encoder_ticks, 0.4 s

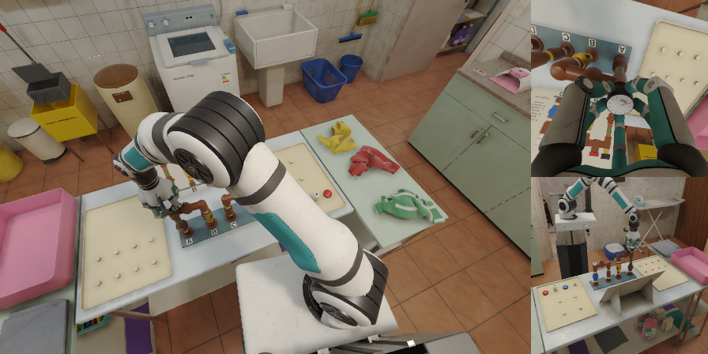R joints -48 39 93 0 48 -10, 447 434 261, 0 0 -100, 53 85 0, 36, tips 0 -25 147, 25 -8 146, 16 21 147, -16 21 147, -24 -8 147. Torso joints 863. Base. Camera 13 175 977, 56 -12 -82, -20 -98 0
1499,2494,3108,2047,2589,1935,36,0,-25,147,25,-8,146,16,21,147,-16,21,147,-24,-8,147,863,0,0,2048

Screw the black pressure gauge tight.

1500,2492,3112,2051,2584,2476,22,0,-14,142,12,-4,140,6,9,140,-7,9,140,-10,-4,140,863,0,0,2048
